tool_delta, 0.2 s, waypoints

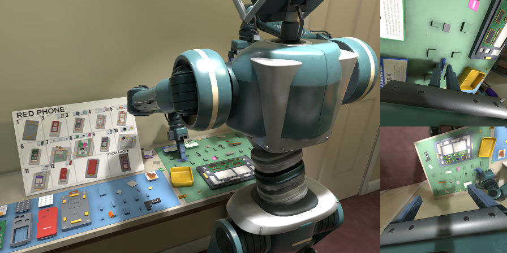R 207 291 1068, 0 100 0, -93 0 -37, 110. L -34 637 1031, 17 90 -40, 35 -44 -83, 13. Base. Camera 656, 0 44 90, 100 0 0

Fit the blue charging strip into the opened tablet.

R500500500 L499498498500500500508 B500500500
